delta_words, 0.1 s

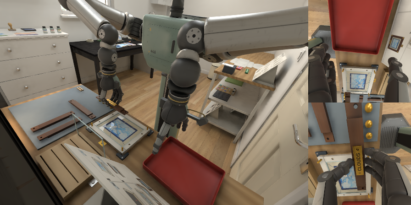R -174 412 586, 0 100 1, 60 0 80, 22, tips 0 -22 144, 23 17 147, 0 17 147, -23 18 146. L 89 356 333, -1 100 0, -60 0 -80, 126, tips 0 76 145, 23 -74 146, 0 -74 147, -23 -70 150. Base. Camera 498, 6 56 83, 99 -11 0

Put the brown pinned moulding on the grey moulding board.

R left 50 away 24 tipaway 0 close 15t500515494i500490497m500489496r500492497 L right 0 tipaway 0t500500500i500500500m500500500r500495497 B500500500
